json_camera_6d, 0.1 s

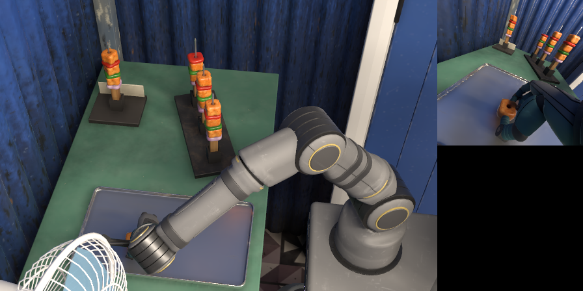R -165 190 1216, -39 54 74, 26 -71 65, 15, tips 14 19 90, 15 57 91, 6 37 60. Base. Camera 1814, 0 -68 -74
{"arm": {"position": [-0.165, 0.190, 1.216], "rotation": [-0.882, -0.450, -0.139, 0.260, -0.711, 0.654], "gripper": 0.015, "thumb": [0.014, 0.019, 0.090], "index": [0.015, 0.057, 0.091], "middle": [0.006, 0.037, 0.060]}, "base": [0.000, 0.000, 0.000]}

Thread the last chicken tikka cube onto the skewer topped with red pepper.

{"arm": {"position": [-0.165, 0.190, 1.216], "rotation": [-0.882, -0.450, -0.139, 0.260, -0.711, 0.653], "gripper": 0.000, "thumb": [0.015, 0.023, 0.089], "index": [0.015, 0.052, 0.089], "middle": [0.006, 0.037, 0.058]}, "base": [0.000, 0.000, 0.000]}
